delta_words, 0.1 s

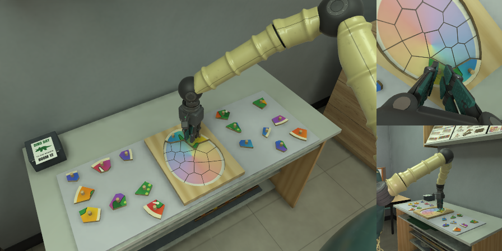R -4 872 790, 0 100 0, -82 0 57, 15. Camera 944, -1 72 69, 100 2 0

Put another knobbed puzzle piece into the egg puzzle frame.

R left 21 up 11 near 17 tipaway 0 open 9
